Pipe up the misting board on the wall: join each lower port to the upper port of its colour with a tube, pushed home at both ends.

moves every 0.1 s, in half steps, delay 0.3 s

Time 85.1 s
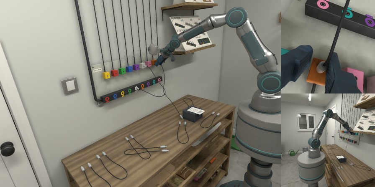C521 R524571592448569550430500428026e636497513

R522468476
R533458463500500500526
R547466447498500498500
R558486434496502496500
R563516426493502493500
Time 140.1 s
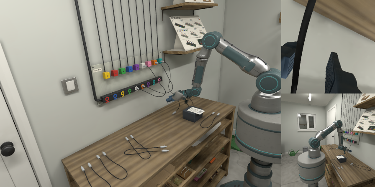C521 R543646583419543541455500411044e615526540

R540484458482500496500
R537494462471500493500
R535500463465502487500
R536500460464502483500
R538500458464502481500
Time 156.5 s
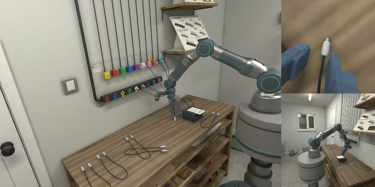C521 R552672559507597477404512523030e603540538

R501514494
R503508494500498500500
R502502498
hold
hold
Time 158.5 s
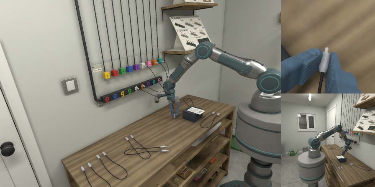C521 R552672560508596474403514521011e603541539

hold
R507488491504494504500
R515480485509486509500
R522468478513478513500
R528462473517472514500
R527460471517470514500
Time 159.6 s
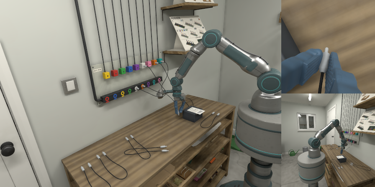C521 R560661551497600493400496491011e612520527

R520464476518470516500
R518466478518470516500
R516466482518470516500
R513466485520470516500
R509468487520470516500
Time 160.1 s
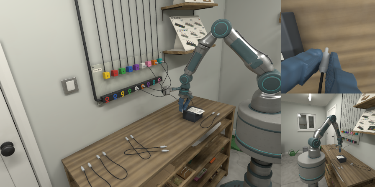C521 R565652545483598506408486463011e621508518

R507470489520472516500
R505470493522472516500
R502470496522472518500
R500472498522472518500
R496472500522474518500
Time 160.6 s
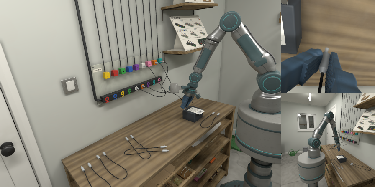C521 R566645542466593516424483438011e629501512

R492472505524476516500
R489472509526476518500
R485474513526476518500
R481476516526478520500
R476476522528478519500
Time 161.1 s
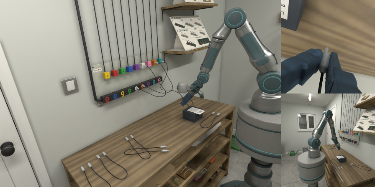C521 R564638543447582524443488419011e633498511

R472478527528480519500
R469480531530482519500
R465482535530482519500
R462484540532484519500
R458484542530486519500
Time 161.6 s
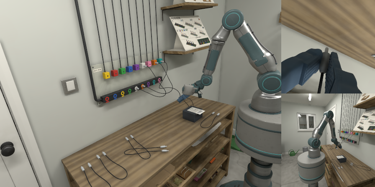C521 R558633549430565530461501408011e630501515

R460484542532486521500
R462484540532486521500
R464484540532488521500
R465482537532490521500
R467480533532490521500
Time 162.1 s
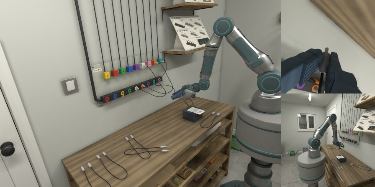C521 R547629559416542535472521406011e622510524

R471478531532492523500
R473478529532494523500
R473476529532494523500
R471472531532494523500
R471468533533496525500
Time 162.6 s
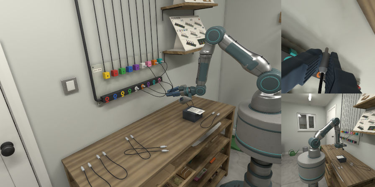C521 R538625568408516536474542413011e614522534

R471466531533498525500
R473464529531500525500
R476462526531500525500
R482460522531500525500
R486458519531500527500
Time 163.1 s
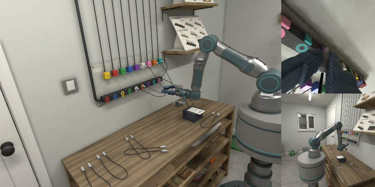C521 R530618576407486533465559427011e609534541

R487460515529500525500
R491466511524500522500
R495474507517500514500
R500486502509500507500
R502494500502500504500
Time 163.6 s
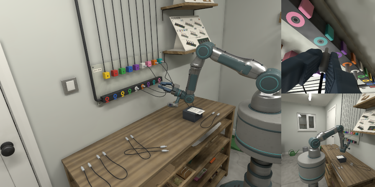C521 R525608581413459526452567443011e606545546

hold
hold
hold
R492488501
R480482502
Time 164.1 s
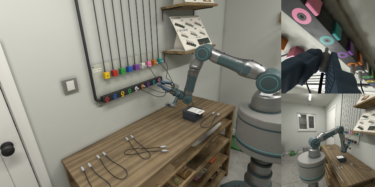C521 R525607582414455525449567446011e605547546

R475480508
R475486514502500500500
R480490518
R484494518
R489498515
R489498511
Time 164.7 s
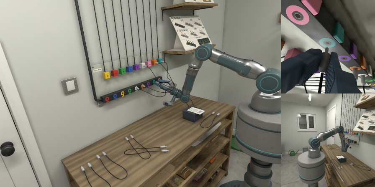C521 R519604584414455524449567446011e605546546

R493498509
R493498507498500500500
hold
hold
R498498502
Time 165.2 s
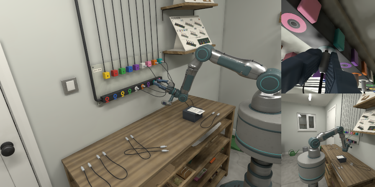C521 R518604586414454524449567446011e605548546

R504498498500500498510
R504498496500500498508
hold
hold
R506494495
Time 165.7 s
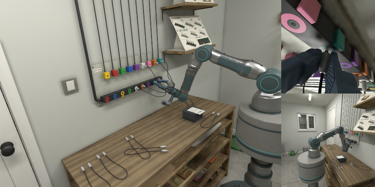C521 R518604586414454524449567446016e605547546

R505494491
R507492485
R507490485
R505488489
R504492496
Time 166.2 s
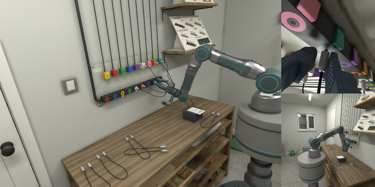C521 R518604585414455524449567446019e605546545

R504496498
hold
R504496500500500502481
hold
hold
hold
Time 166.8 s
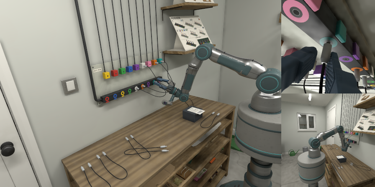C521 R519603583414455524449567446019e605545544

hold
hold
R500496502500500500500
R493496509
R485494513
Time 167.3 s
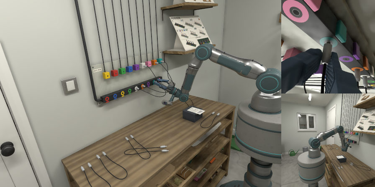C521 R518603583414454524449567446011e605545545

R478492518
R470490523
R464488526
R464486526
hold
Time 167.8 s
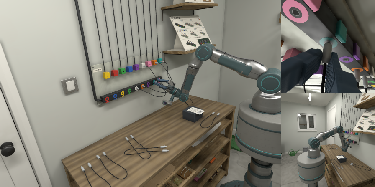C521 R518602583414454524449567446011e604546545

R474490521
R489494511
R498496504
hold
hold
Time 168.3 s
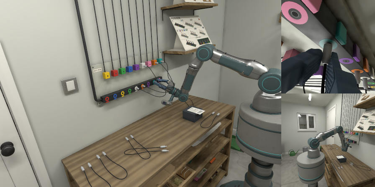C521 R518602584414454524449567446011e604547545

hold
R495496507
R493496509
R485494513
R478490518
R470488523
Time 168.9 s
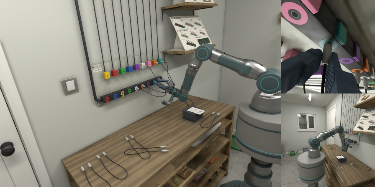C521 R518602584414454524449567446011e605546545

R466486525
R464486526
R466488523
R481492516
R495496507
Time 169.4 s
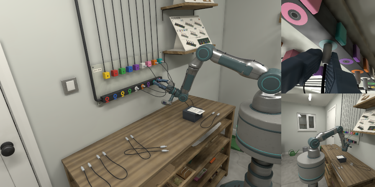C521 R517602584414454524449567446011e604547545

R498498504
hold
hold
hold
R493496507
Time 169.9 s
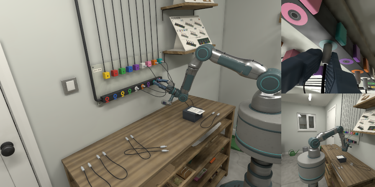C521 R518602584415454524449567446011e604546545

R487494511
R479490516
R472488521
R466486523
R464486526
hold
